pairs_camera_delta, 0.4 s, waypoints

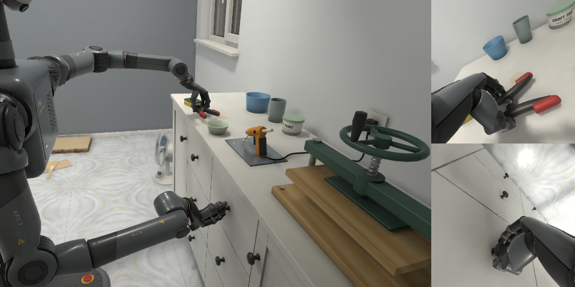R 20 225 996, 86 -23 46, -17 72 67, 30, tips 17 20 124, 25 68 125, 6 66 125, -14 60 121. L -76 -172 1425, 0 94 33, -77 21 -60, 49, tips 18 -13 124, 27 -80 125, 6 -78 125, -15 -75 121. Camera 689, 6 -91 -40

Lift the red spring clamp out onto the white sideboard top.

R: position x=+0 y=+0 z=+0 rotation rx=-0.5 ry=-0.1 rz=-0.1 grip=+25 thumb thumb_x=+0 thumb_y=-12 thumb_z=-1 index index_x=+1 index_y=+15 index_z=-1 middle middle_x=+0 middle_y=+17 middle_z=+0 ring ring_x=-2 ring_y=+22 ring_z=+0 | L: position x=-2 y=+21 z=+9 rotation rx=+0.0 ry=+0.0 rz=-0.1 grip=-14 thumb thumb_x=+2 thumb_y=-36 thumb_z=-9 index index_x=-2 index_y=+22 index_z=-4 middle middle_x=+0 middle_y=+12 middle_z=-3 ring ring_x=+0 ring_y=+4 ring_z=-1
